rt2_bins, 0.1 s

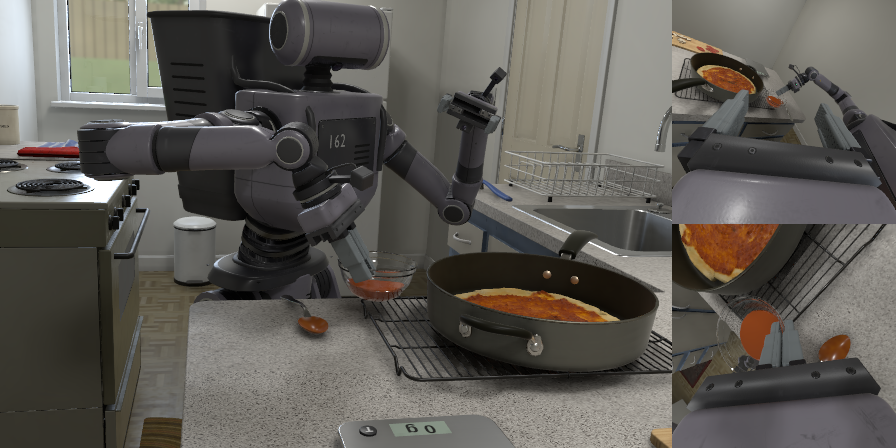R 427 -382 996, 43 29 -86, 13 -96 -26, 6. L 370 85 1205, 27 -96 -7, -90 -27 34, 94. Camera 907 -1187 1280, -54 81 -23, 83 56 5

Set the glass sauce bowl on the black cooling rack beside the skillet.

0 130 128 128 128 128 128 255 128 128 128 128 128 128 0
